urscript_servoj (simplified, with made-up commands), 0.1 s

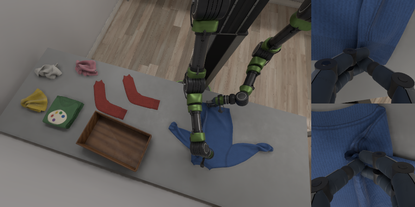R joints -4 25 60 39 -74 101, 625 -112 821, 0 0 -100, -24 -97 0, 0, tips 0 -7 144, 12 3 147, -12 2 145. L joints -26 -20 104 60 -70 98, 276 -24 814, -8 -33 -94, -5 -94 34, 0, tips 0 0 144, 12 0 146, -12 -2 146. Torso joints 699. Base. Camera 653 -410 1835, -34 -1 -94, -4 100 1
right: servoj([-0.0756, 0.4281, 1.0473, 0.6875, -1.2918, 1.7555])
right: rq_move(255)
right: set_thumb([0.000, -0.007, 0.144])
right: set_index([0.012, 0.003, 0.147])
right: set_middle([-0.012, 0.002, 0.145])
left: servoj([-0.4475, -0.3578, 1.8147, 1.0513, -1.2241, 1.7085])
left: rq_move(255)
left: set_thumb([0.000, 0.000, 0.144])
left: set_index([0.012, 0.000, 0.146])
left: set_middle([-0.012, -0.002, 0.146])
set_torso([0.699])
set_base([0.000, 0.000, 0.0000])

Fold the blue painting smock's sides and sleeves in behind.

right: servoj([-0.0718, 0.4296, 1.0396, 0.6887, -1.2887, 1.7485])
right: set_thumb([0.000, 0.017, 0.130])
right: set_index([0.012, -0.018, 0.135])
right: set_middle([-0.012, -0.015, 0.136])
left: servoj([-0.4405, -0.3579, 1.8134, 1.0505, -1.2291, 1.7039])
left: set_thumb([0.000, -0.023, 0.129])
left: set_index([0.012, 0.019, 0.135])
left: set_middle([-0.012, 0.017, 0.135])
set_base([0.000, 0.000, -0.0002])
